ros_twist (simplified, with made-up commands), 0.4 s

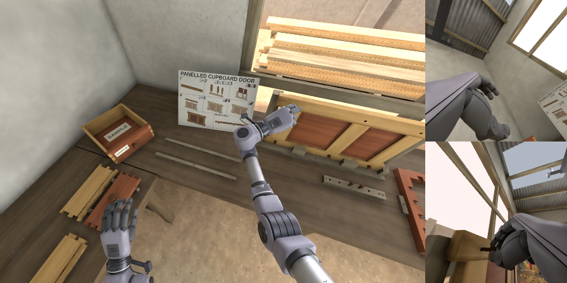R 699 -339 293, 53 -79 -30, -20 -46 86, 7, tips 15 36 124, 21 59 125, 5 58 124, -12 43 56, -28 40 50. L 398 259 172, 98 0 -17, -17 0 -98, 62, tips 15 -8 124, 24 -85 125, 5 -86 125, -14 -86 122, -36 -86 109. Base. Head -3 54. Camera 233 -4 752, 59 -3 -81, -5 -100 0

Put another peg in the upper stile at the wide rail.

right_twist: {linear: {x: 0.009, y: -0.004, z: 0.001}, angular: {x: 0.00, y: 0.00, z: 0.00}}
right_gripper: {position: 0.000}
right_thumb: {thumb_x: 0.000, thumb_y: 0.000, thumb_z: 0.000}
right_index: {index_x: 0.000, index_y: 0.000, index_z: 0.000}
right_middle: {middle_x: 0.000, middle_y: 0.000, middle_z: 0.000}
right_ring: {ring_x: 0.000, ring_y: 0.000, ring_z: 0.000}
right_little: {little_x: 0.000, little_y: 0.000, little_z: 0.000}
left_twist: {linear: {x: 0.000, y: 0.000, z: 0.000}, angular: {x: 0.00, y: 0.00, z: 0.00}}
left_gripper: {position: 0.062}
left_thumb: {thumb_x: 0.000, thumb_y: 0.000, thumb_z: 0.000}
left_index: {index_x: 0.000, index_y: 0.000, index_z: 0.000}
left_middle: {middle_x: 0.000, middle_y: 0.000, middle_z: 0.000}
left_ring: {ring_x: 0.000, ring_y: 0.000, ring_z: 0.000}
left_little: {little_x: 0.000, little_y: 0.000, little_z: 0.000}
cmd_vel: {linear: {x: 0.000, y: 0.000}, angular: {z: 0.000}}
head: {pan: 0.00, tilt: 0.00}
